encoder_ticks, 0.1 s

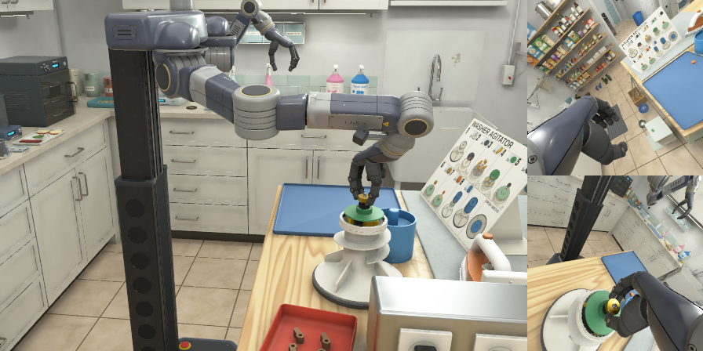R joints 43 83 -82 40 112 -109 -118, 517 -336 224, 0 0 -100, -50 86 0, 24, tips 15 27 124, 24 66 125, 7 66 125, -10 40 64, -22 39 58. L joints 104 73 -34 117 94 -110 5, 281 421 406, 0 0 -100, -100 0 0, 40, tips 15 -19 124, 21 -74 125, 4 -75 125, -12 -75 122, -27 -77 109. Torso joints 747. Base. Camera 399 -1359 635, -10 94 -34, 99 10 0
2536,2997,1110,2498,3322,803,702,24,15,27,124,24,66,125,7,66,125,-10,40,64,-22,39,58,3229,2881,1656,3374,3117,800,2107,40,15,-19,124,21,-74,125,4,-75,125,-12,-75,122,-27,-77,109,747,0,0,2048

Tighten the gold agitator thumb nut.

2549,2993,1117,2514,3325,818,736,8,16,40,121,23,61,123,6,59,122,-10,40,62,-21,39,57,3230,2881,1656,3374,3118,800,2107,40,15,-19,124,21,-73,125,4,-75,125,-12,-75,122,-27,-78,109,747,0,0,2048
